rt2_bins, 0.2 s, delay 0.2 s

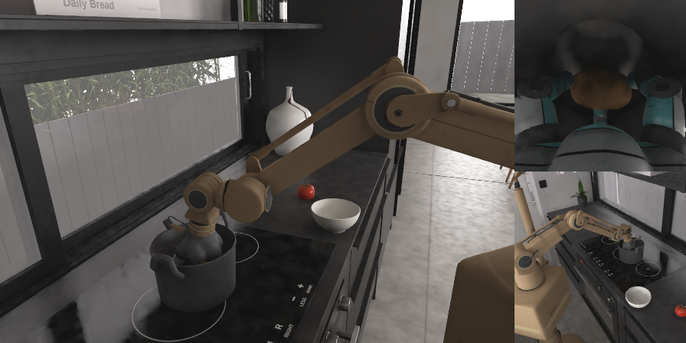R 506 597 48, 14 12 -98, 18 -98 -10, 71, tips 0 -50 120, 43 25 119, -33 19 119. Camera -261 713 577, 88 -32 -35, -35 -94 -3

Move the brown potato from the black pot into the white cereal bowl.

0 128 128 134 128 128 128 156 128 128 128 128 128 128 128 128 128
